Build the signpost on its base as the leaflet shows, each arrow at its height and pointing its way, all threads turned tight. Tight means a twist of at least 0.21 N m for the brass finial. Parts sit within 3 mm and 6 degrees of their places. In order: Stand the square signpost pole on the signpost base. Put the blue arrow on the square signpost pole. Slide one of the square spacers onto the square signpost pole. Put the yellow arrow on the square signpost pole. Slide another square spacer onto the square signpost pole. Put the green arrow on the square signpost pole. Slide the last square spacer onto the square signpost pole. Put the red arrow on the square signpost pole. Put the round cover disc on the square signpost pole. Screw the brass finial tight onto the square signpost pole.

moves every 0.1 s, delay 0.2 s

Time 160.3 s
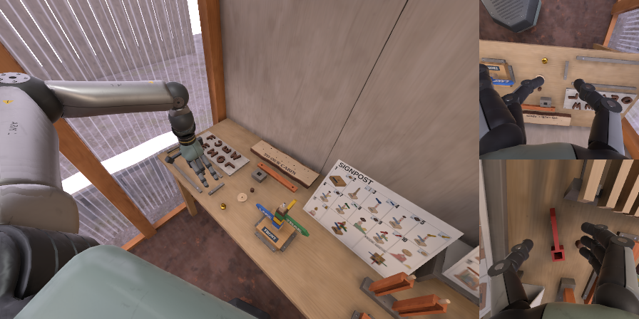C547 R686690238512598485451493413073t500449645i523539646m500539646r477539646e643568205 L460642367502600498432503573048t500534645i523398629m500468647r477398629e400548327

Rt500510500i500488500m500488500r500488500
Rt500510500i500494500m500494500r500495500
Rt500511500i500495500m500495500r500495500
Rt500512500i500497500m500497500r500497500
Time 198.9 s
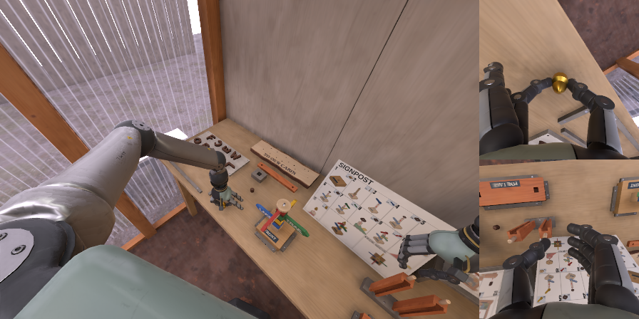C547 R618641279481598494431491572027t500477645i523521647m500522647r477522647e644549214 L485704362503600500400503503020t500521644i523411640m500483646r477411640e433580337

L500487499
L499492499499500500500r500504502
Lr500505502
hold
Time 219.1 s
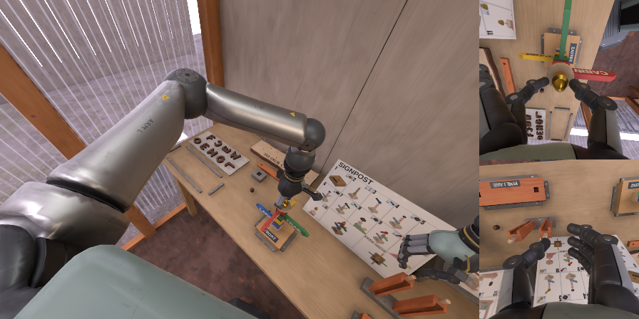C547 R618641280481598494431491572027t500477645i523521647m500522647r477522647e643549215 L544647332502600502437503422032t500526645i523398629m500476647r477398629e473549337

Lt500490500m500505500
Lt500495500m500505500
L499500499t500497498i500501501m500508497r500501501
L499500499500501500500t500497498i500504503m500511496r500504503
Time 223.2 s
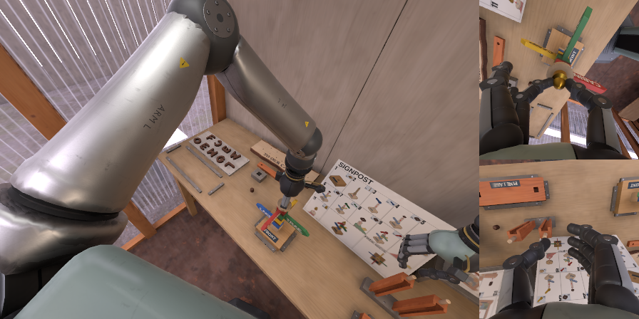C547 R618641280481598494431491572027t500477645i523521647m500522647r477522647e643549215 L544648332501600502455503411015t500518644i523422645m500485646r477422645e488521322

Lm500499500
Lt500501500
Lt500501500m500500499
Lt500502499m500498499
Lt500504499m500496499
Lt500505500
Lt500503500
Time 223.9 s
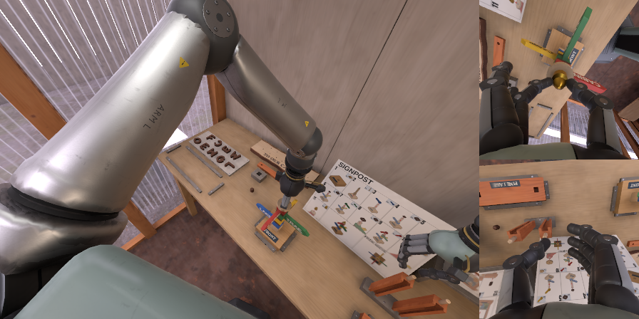C547 R618641280481598494431491572027t500477645i523521647m500522647r477522647e643549215 L544648332501600502455503411022t500521644i523422645m500481646r477422645e488520322

Li500497499m500498500r500497499
L499500499500490500500t500502500i500487493m500497500r500487493
L499500499500476500500i500486492m500497501r500484491e501506503
L498500499500461500500t500502501i500486492r500486492
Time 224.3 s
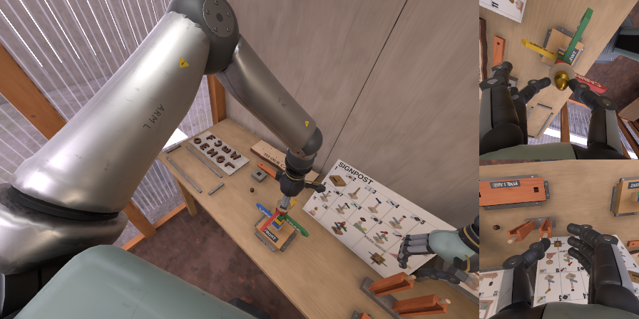C547 R618641280481598494431491572027t500477645i523521647m500522647r477522647e643549215 L544648332501600502460503408029t500525644i523418644m500478646r477418643e488521322

L498501499500449500500i500488491r500489492e489521516
L497501499500444500500i500490492e484534523
L497501500500443500500i500492494r500493494
L497501500500443501500r500493494
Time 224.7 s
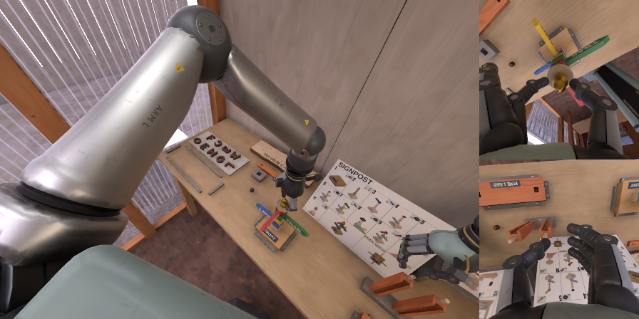C547 R618641280481598494431491572027t500477645i523521647m500522647r477522647e643549215 L544648332499600503530503405033t500527645i523402633m500476647r477404635e483529329

L498500498500442501500r500496497
L499499497500442500500r500497497
L499500498500443500500
L498500499500443500500
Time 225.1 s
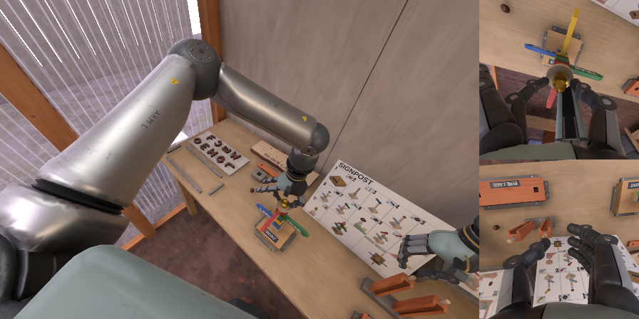C547 R618642280481598494431491572027t500477645i523521647m500522647r477522647e643549215 L544648332498600501592503461033t500527645i523398629m500476647r477399630e480538333

L497500499500442501500e497516504
L498500499500442501500e497511503
L499500499500443500500
L499500499500443500500
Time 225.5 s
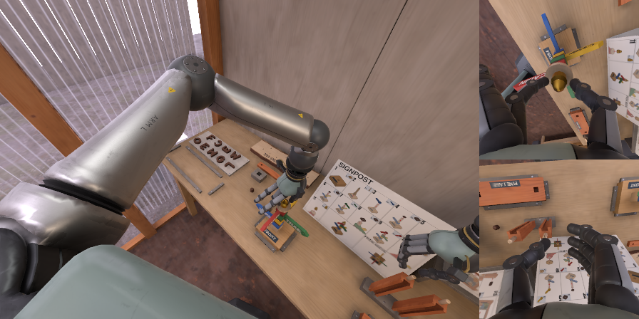C547 R618641280481598494431491572027t500477645i523521647m500522647r477522647e643549215 L544648331497600499593503536033t500527645i523398629m500476647r477397629e478543335

L499500499500443501500e498508502
L498499499501443501500e500500500
L499499499501442500500e498503501
L499499499500443500500
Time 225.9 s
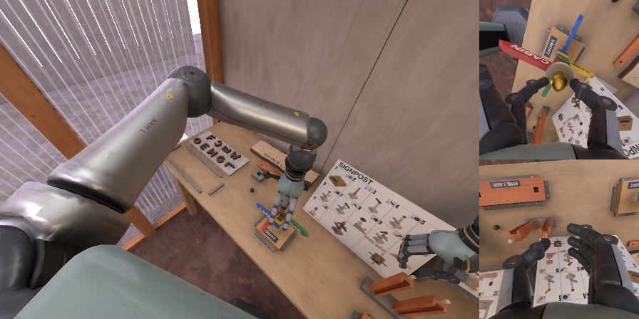C547 R618641280481598494431491572027t500477645i523521647m500522647r477522647e643549214 L544648331499600498522502597033t500527645i523398629m500476647r477397629e475548336

L498499499500443500500e498503501
L498500499500443500500e499500500
L499499499500442500500e500501500
L498500499500442500500e500502500
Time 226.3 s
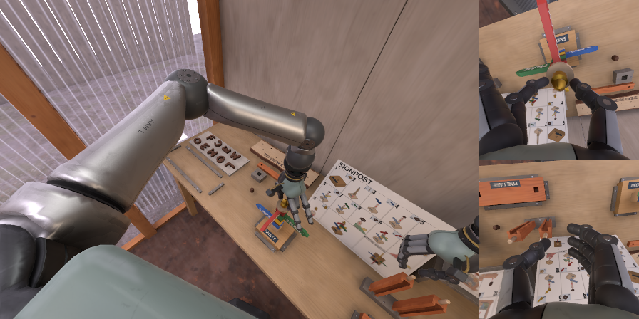C547 R618641280481598494431491572027t500477645i523521647m500522647r477522647e643549215 L544648331502600498440502580033t500527645i523398629m500476647r477397629e473549337

L499499500500442500500e500502500
L498499500500442500500e500502500
L498499500500442500500e503500499
L498499499500442500500e503499499
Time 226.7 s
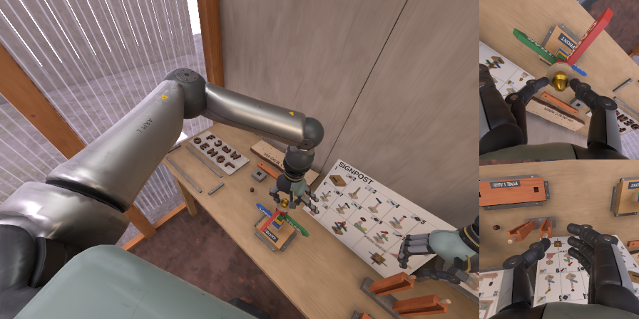C547 R618641280481598494431491572027t500477645i523521647m500522647r477522647e643549215 L544648332503600500401503516033t500527645i523398629m500476647r477397629e473550338

L499499499500443500500
L499499499500452500500e506501498
L498500500500463500500t500498500m500501500
L498499500501478500500t500494500m500505500e503498499
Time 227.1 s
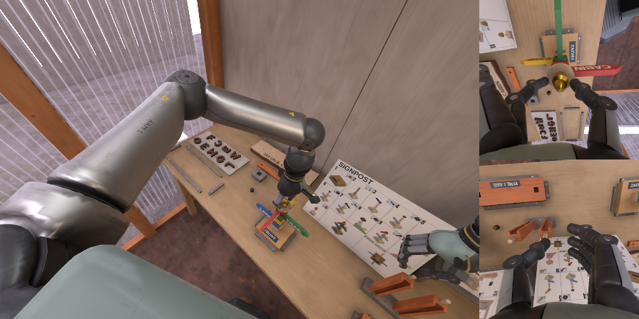C547 R618641280481598494431491572027t500477645i523521647m500522647r477522647e643549214 L544648332502600502428503431033t500527645i523398629m500476647r477397629e473550337

L498499499500492500500t500491500m500508500
Lt500494500m500505500
L498499499500500500500m500501500
Lt500494498i500501501m500509497r500502502
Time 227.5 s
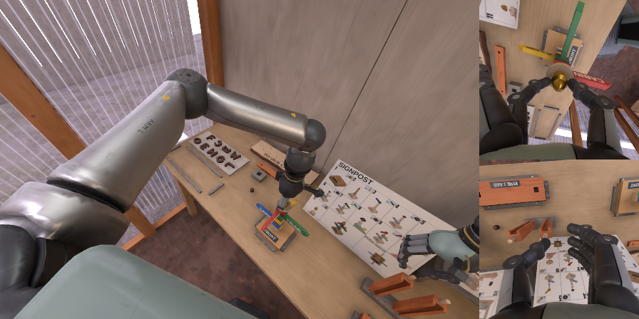C547 R618641280481598494431491572027t500477645i523521647m500522647r477522647e643549215 L544648332501600502443503418025t500522646i523398629m500479647r477397629e473550337

Lt500489495i500505504m500518492r500506505
Lt500483493i500506505m500526488
L499500500500501500500i500506505m500524489r500506505
L499500499500511500500t500486495i500506505m500519493r500506505
L499502499500524500500t500489496i500506505m500514495r500506505
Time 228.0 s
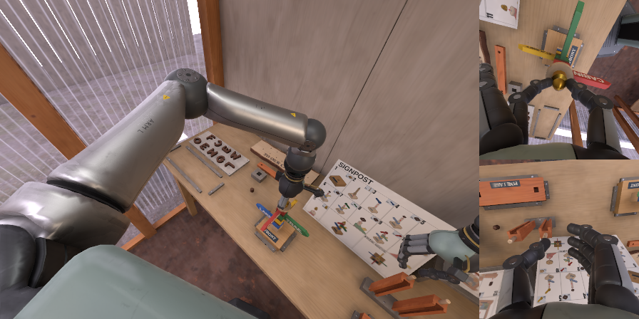C547 R618641280481598494431491572027t500477645i523521647m500522647r477522647e643549215 L544648332501600502443503418016t500519644i523402633m500485644r477402633e473550337

L499501499500539500500t500488495i500507505m500516494r500507505
L499501499500551500500e502488498
L499501499500557499500t500486495i500502502m500518493
L499501499499558499500i500503502m500519493r500504503e505486496
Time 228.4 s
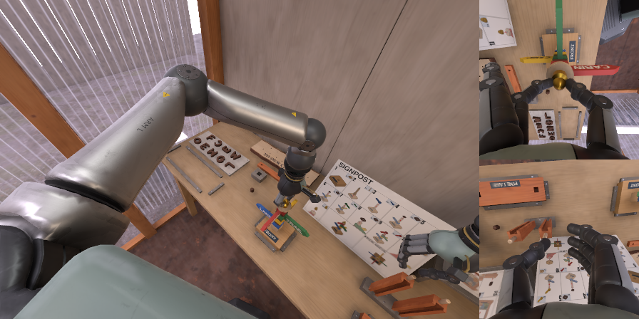C547 R618641280481598494431491572027t500477645i523521647m500522647r477522647e643549215 L544648332502600502409502459016t500518644i523410639m500485645r477410639e474546337

L499501499500559500500r500505503
L499501499500559500500i500501501r500504502
L498501499500558499500t500485494m500520492r500501500e508486494
L498500500500559499500r500501500
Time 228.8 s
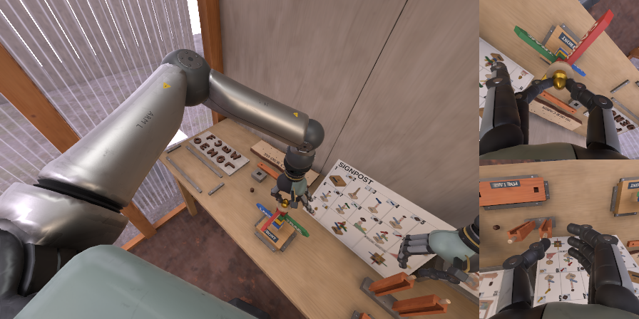C547 R618641280481598494431491572027t500477645i523521647m500522647r477522647e643549215 L544648332502600500406502534015t500518644i523414642m500485645r477414642e476541335

L498500500500558500500r500503502
L499500499500558500500e514485490
L499500499500558500500r500504502
L498499499500558499500r500501500
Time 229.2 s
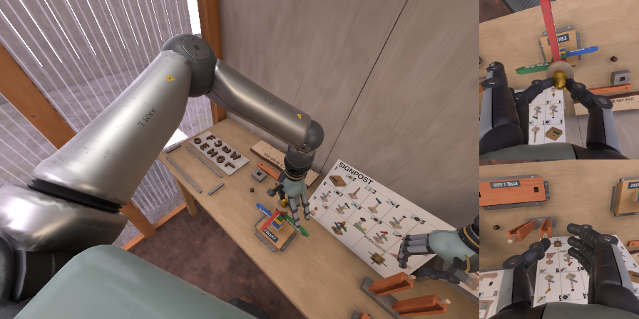C547 R618641280481598494431491572027t500477645i523521647m500522647r477522647e643549215 L544648332501600498465502594015t500518644i523411640m500485645r477416643e479535333

L498499500500558499500e510492492
L498500500501557500500r500501500e507499496
L498500500501557500500r500503501e504503499
L498500500500557499500e502505501
